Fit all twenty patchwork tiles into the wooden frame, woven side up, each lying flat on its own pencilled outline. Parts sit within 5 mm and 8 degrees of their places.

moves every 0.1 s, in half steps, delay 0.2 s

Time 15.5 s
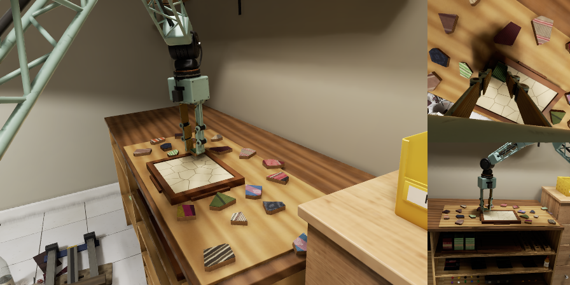C518 R477588502500600499572499431046e459444402

R501504506
hold
hold
R501502502503500501500
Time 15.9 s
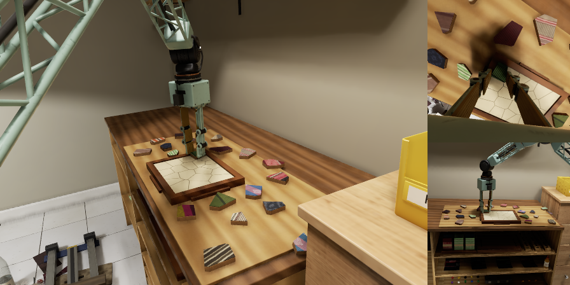C518 R477589502500600500572500431046e459445402

hold
hold
R499500503500500500510
R499500503500500500508
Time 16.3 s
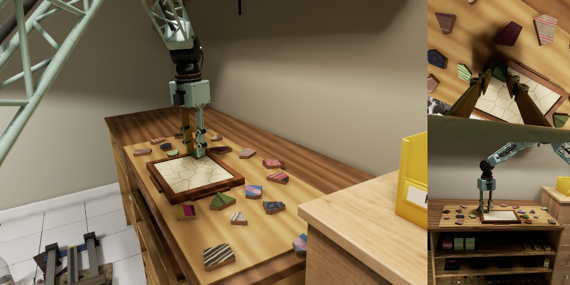C518 R477589502500600500572500430046e460444402

hold
hold
R499498498
R500486500
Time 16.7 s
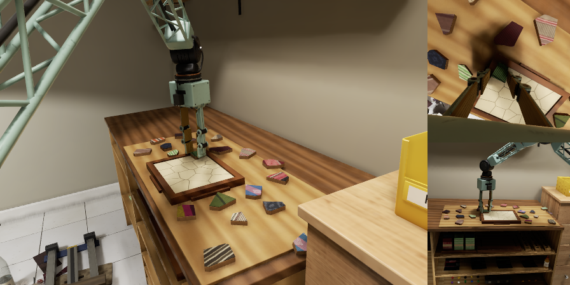C518 R477589503500600500572500430054e460445402

R500474500500498500523
R491472504500494500500
R478478510500490500500
R458488519499482498500
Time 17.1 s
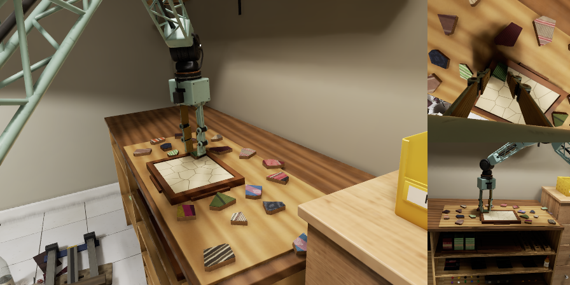C518 R477586503500600500572500431054e459443401

R440496527499476498500
R422500537500472500500
R416500542500472500500
R412502542500472500500
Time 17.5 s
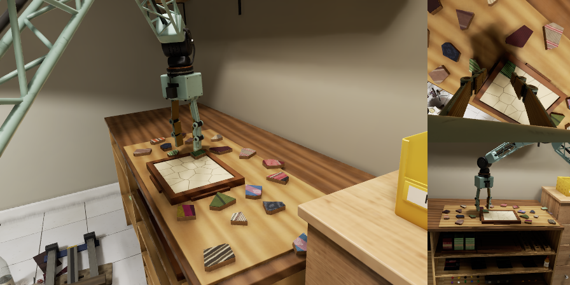C518 R467583507500600500581500442077e452445404

R410504543500472500500
R410500543501472502500
R410502543501472502500
R410506543503472501500
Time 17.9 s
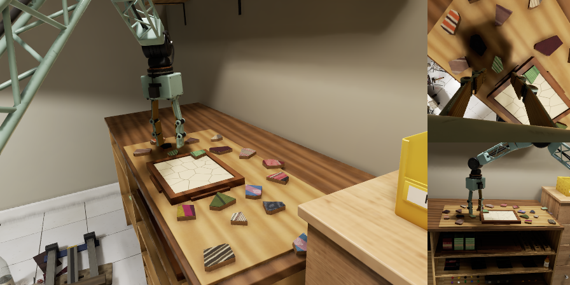C518 R448583516501600499592499460077e442452409

R413512541503472501500
R424514536503476501500
R441520529501480502500
R461522520502486504500
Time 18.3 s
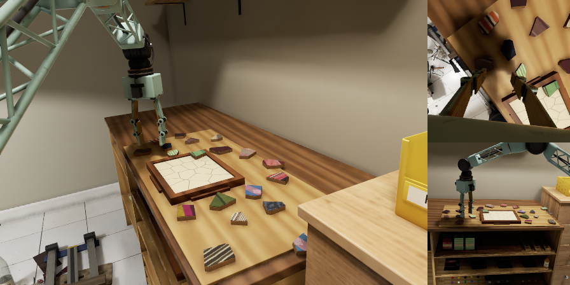C518 R430584525501600499598499480077e431462415

R477522513503492503500
R490512507
hold
R502502499
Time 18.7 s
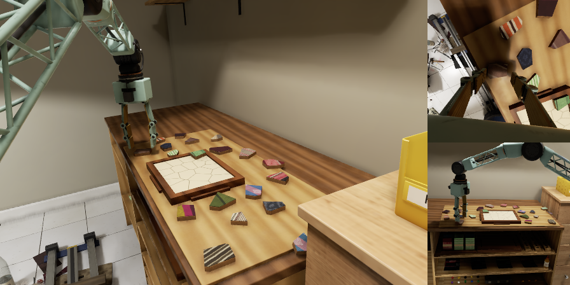C518 R422589529501600500599499489077e428467417

hold
R500502500
R500512500
R500522500
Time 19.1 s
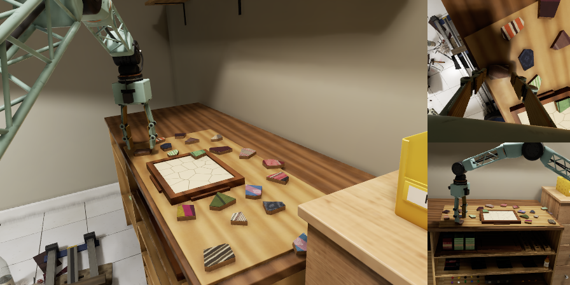C518 R422589529500600500599500488077e428466417

R500524500
R500518500
R500510500
R500504500500500500460
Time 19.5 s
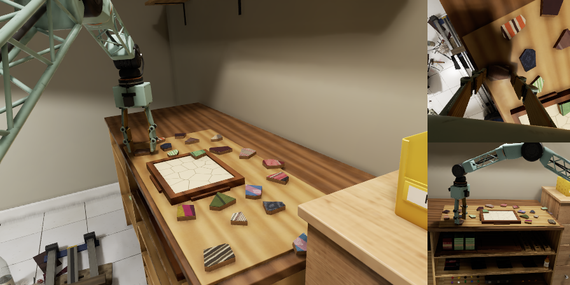C518 R422593529500600500599500488077e428468418

R500500500500500500460
R500500500500500500460
R500500500500500500460
R500500500500500500490
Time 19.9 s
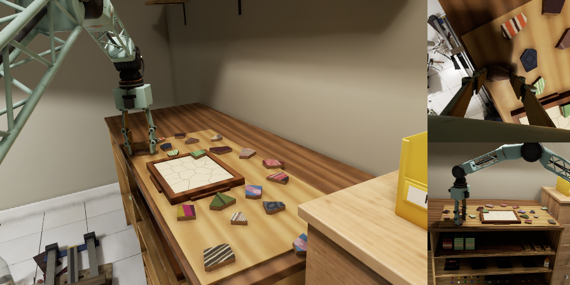C518 R422594529500600500599500488064e428468418

R500500500500500500490
R500498500500500500490
R500486500
R500470500500498500500
R504458494500486500500
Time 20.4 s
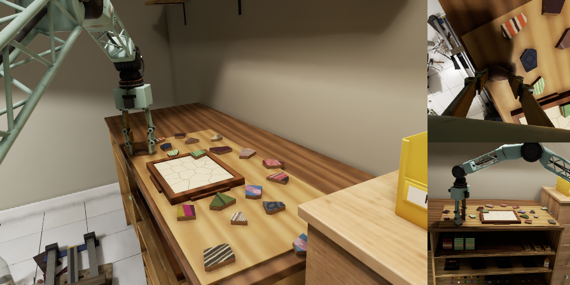C518 R422594529500600500599500488063e428468418

R510458484498470501500
R520464471498450501500
R527472462498436501500
R532482450499428498500
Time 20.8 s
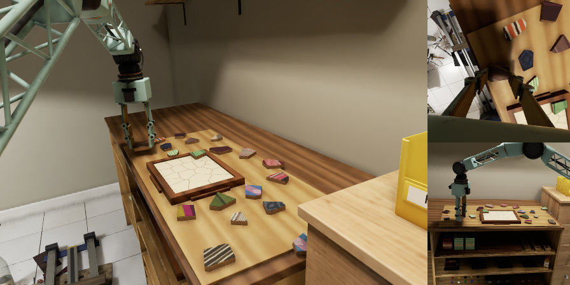C518 R424585527500600501600500504063e430461414

R538488443499426498500
R542492442497426499500
R542496442496426500500
R540498442496426500500
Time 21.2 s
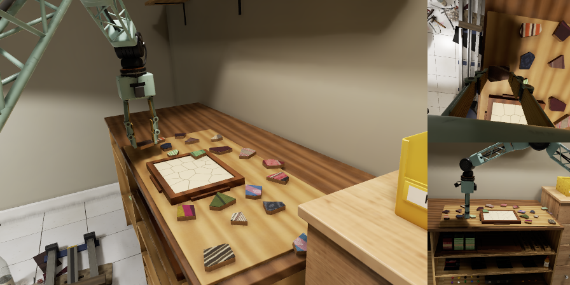C518 R431582516500600502584499554063e434447406

R541500440497426499500
R542500442497426499500
R539498441497426499500
R540498442497426499500
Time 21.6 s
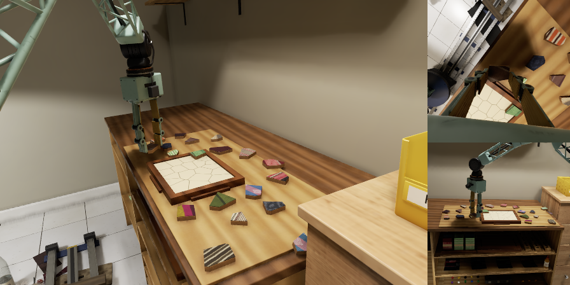C518 R439582504500600501543499590063e439438399

R540500442497428499500
R534504449497436499500
R526510460497448499500
R519512474497464499500
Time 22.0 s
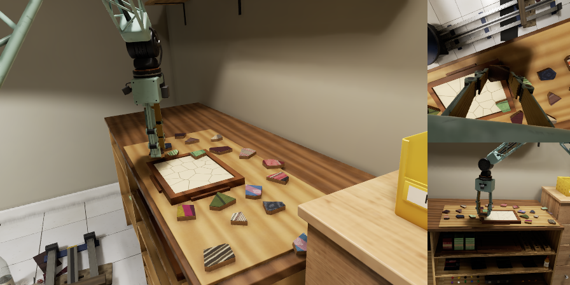C518 R448582492499600501491499600063e443430393

R512512483497478499500
R504508494
hold
hold
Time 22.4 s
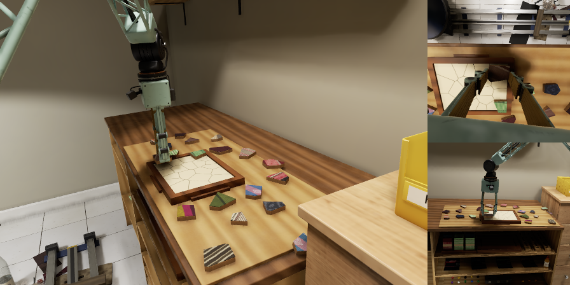C518 R451584486500600500468499595063e445429392

R500500500
R500502500
R500512500
R500522500
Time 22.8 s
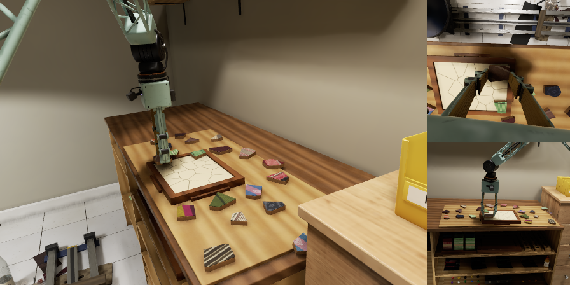C518 R451585487500600500468500595063e445429392

R500524500
R500516500
R496506502
R495502502
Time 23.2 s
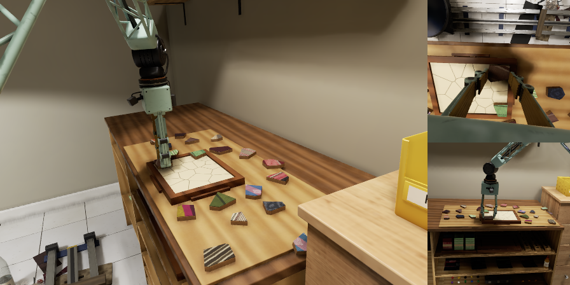C518 R451589487500600500468500595063e445431394

hold
R498502501
hold
hold
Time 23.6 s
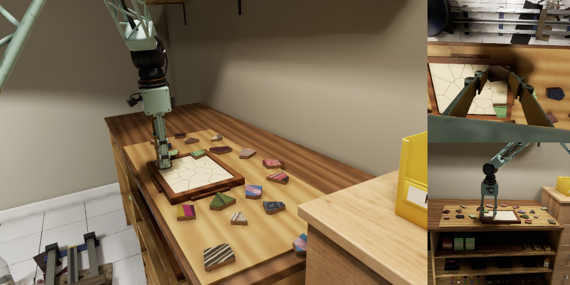C518 R450589487500600500468500595063e444432394

R498502501500500500510
R498502501500500500508
hold
hold
R500500500
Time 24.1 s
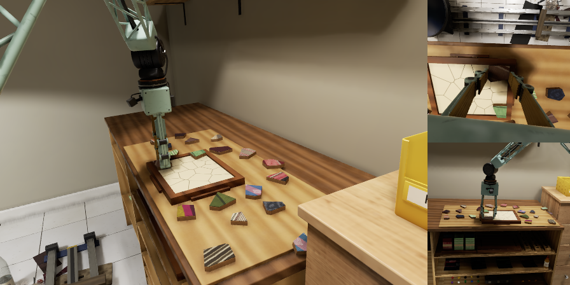C518 R450589487500600500468500595067e444432394

hold
R502492499
R502480499
R506470504500500500497
R514472511500502500500
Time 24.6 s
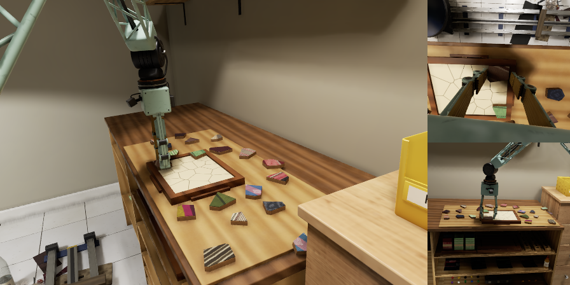C518 R450589487500600500468500595072e444431394

R533482525500506500500
R554492537500510500500
R573500550498512501500
R588502559500514500500
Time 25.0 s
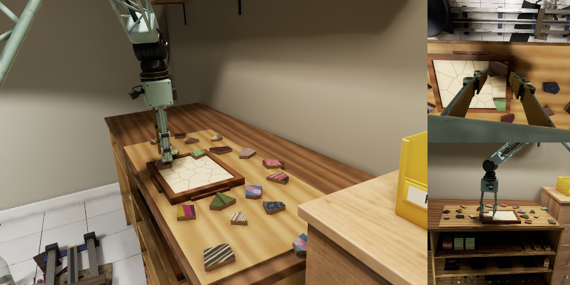C518 R455583490500600500470500595069e448432394

R595502565500514500500
R595500565502512499500
R596504566504512498500
R596508566503512497500
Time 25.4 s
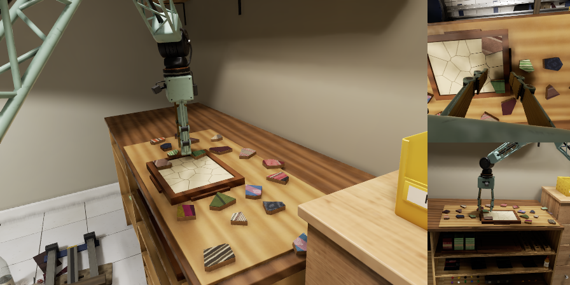C518 R473583503499600499480501598069e459444402

R590514563503512497500
R574522552504512498500
R554522537
R536522526505504498500
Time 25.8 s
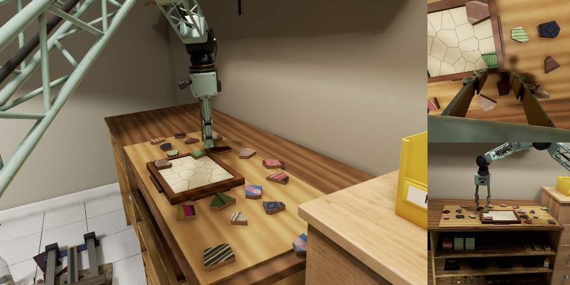C518 R492585516499600498488502599069e469460410

R517518514503502497500
R507510506503502497500
hold
hold
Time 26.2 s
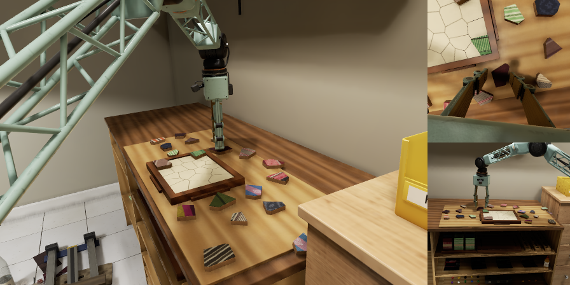C518 R499589520499600499491501600069e472466413

hold
R498512501
R498524501500502500500
R498528501
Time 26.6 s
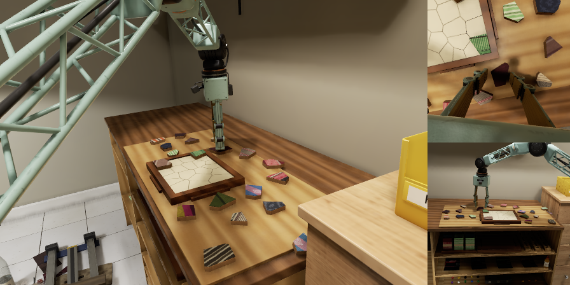C518 R499589520500600500492500600069e472465412

R500518500
R500508500
R500506500500500500460
R500502500500500500460
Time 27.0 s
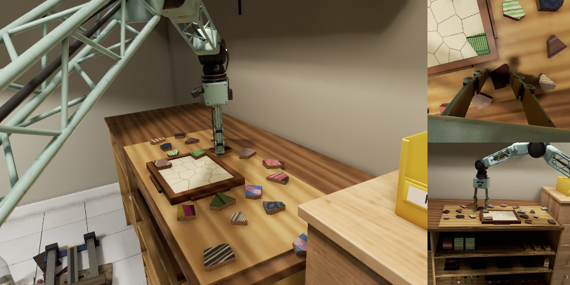C518 R498593520500600500493500600069e472467413

R500500500500500500460
R500500500500500500460
R500502500500500500460
R500502500500500500490
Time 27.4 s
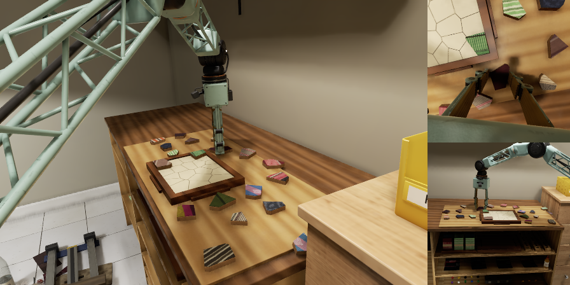C518 R498594520500600500493500600056e472467413

R500498500500500500490
R500486500500500500490
R499470498500502500500
R497458488500510500500
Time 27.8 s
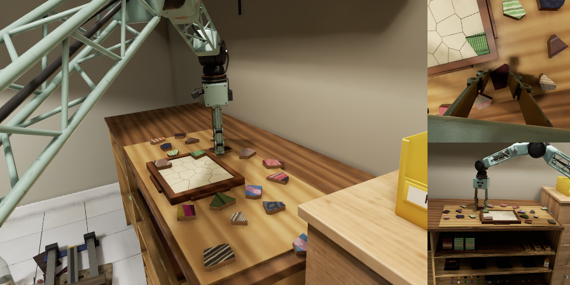C518 R498593520500600500493500600055e472467413

R491456475500522500500
R481462454500540500500
R470472434498554501500
R463482414498558501500
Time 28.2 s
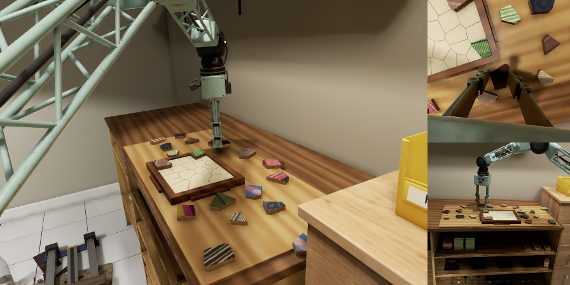C518 R497585517500600501504499600055e471460410

R458486403496558502500
R456492399496560502500
R457496401495560502500
R456500399495558502500
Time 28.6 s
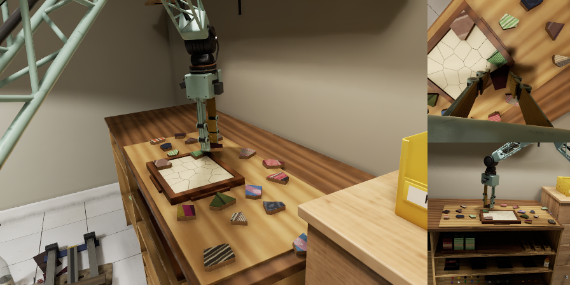C518 R488582496501600502551498586055e465437395

R456498399495558502500
R457498401495560502500
R459498400495560502500
R459500400495558502500
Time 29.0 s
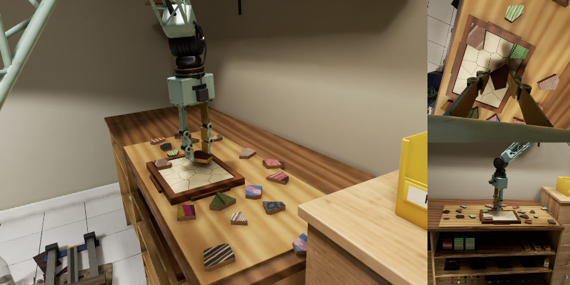C518 R480582477501600502580498561055e461426386

R458500403496558502500
R462504416495552502500
R471508432495544502500
R483514457495528502500
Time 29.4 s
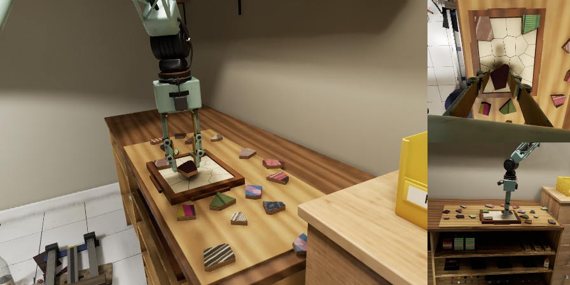C518 R471582454501600502599499517055e455412373

R488514474496516502500
R495508489496508502500
hold
hold
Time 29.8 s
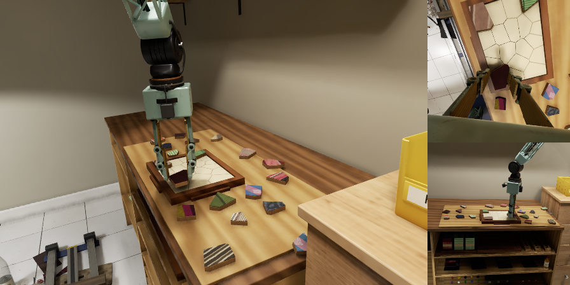C518 R468585448500600500600500502055e454411371

hold
R501504502
R500508504
R499514503
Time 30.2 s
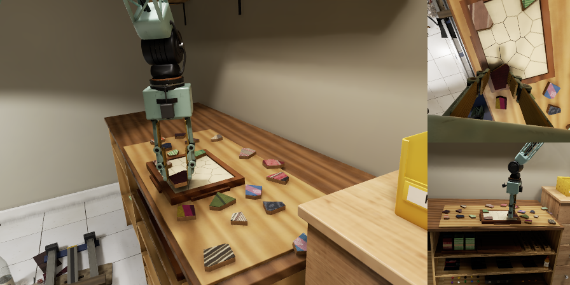C518 R468585448500600500600500502055e455411371

R500518500
R500518500502500499500
R500514500
R499508498
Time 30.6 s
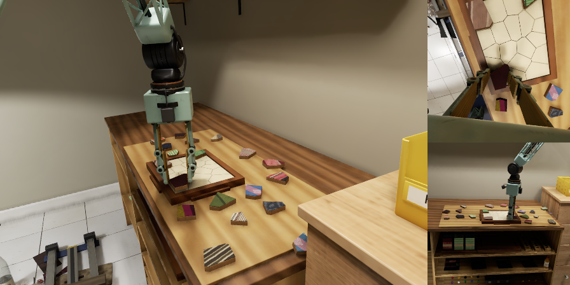C518 R468588448500600499600500502055e455413373

R497504497
hold
hold
R499502498
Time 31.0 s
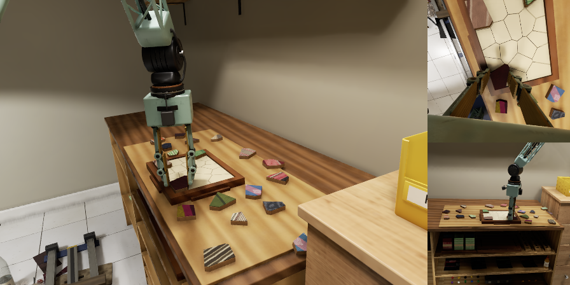C518 R468589448500600500600500502055e455413374

hold
R499502498500500500510
R499502498500500500508
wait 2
R500496500
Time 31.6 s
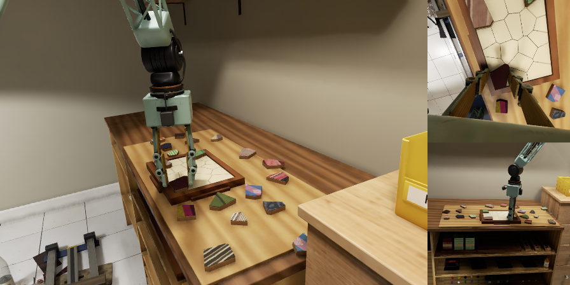C518 R467589448500600500600500502065e455413374

R500486500
R501474502500498500526
R508472507500492500500
R516478517500484500500
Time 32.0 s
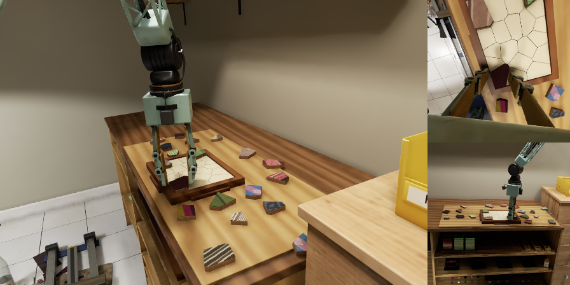C518 R467587448500600500600500502063e454412372

R527488531500474500500
R539496544500466500500
R552502556500464500500
R557502564500462500500
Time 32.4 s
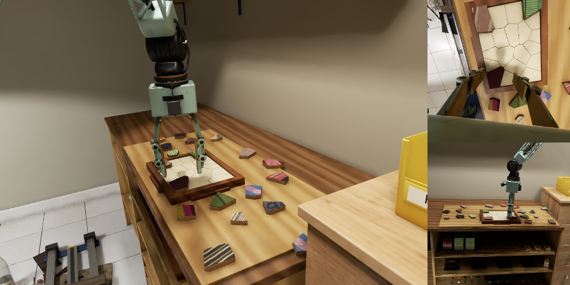C518 R472583452500600500599500516089e456412372

R561500567499462498500
R561500567501462497500
R560502565504462498500
R561500567504462498500
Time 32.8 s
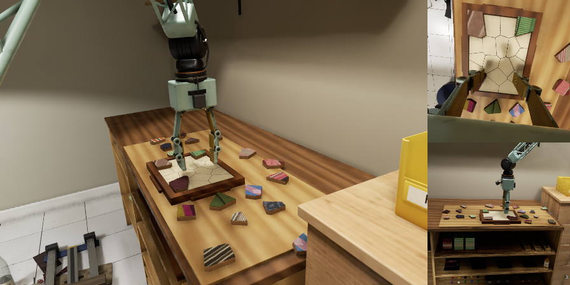C518 R485583467499600499589501546089e464422381

R561502567504464498500
R559502568504464498500
R563502566504462498500
R561502567504462498500
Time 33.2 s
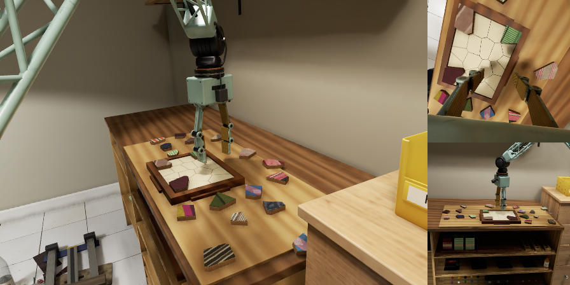C518 R496583479499600499575502566089e470429387

R560502565504462498500
R561502567503462497500
R561506567504462498500
R558512566504464498500
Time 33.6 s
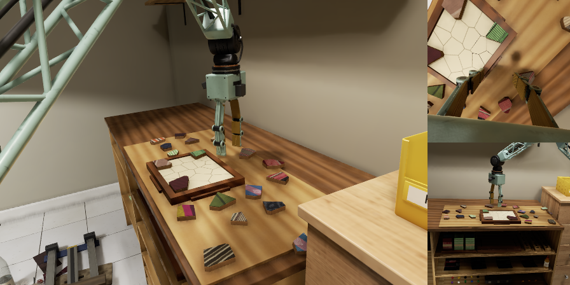C518 R511583495499600498550502587089e479444397

R552518556505468498500
R540522545505474498500
R527522531505482498500
R516522521504490498500
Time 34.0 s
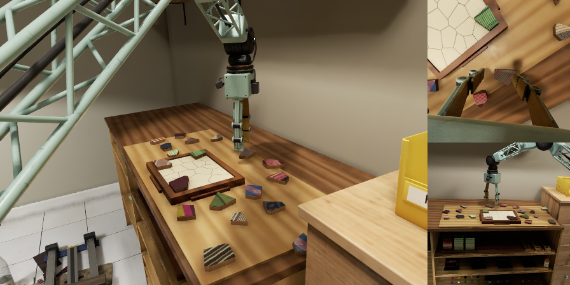C518 R521586506499600499527502596089e485458404

R506514508503496497500
hold
hold
hold
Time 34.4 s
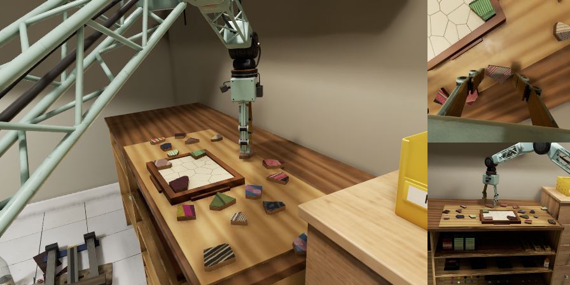C518 R524589509500600499522501597089e486462406

R498512501
R498522501
R500524500
R500516500
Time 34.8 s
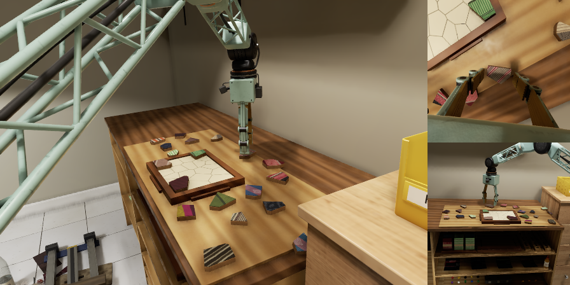C518 R524592509500600500523500597089e486462406

R500510500
R500506500500500500460
R500502500500500500460
R500500500500500500460
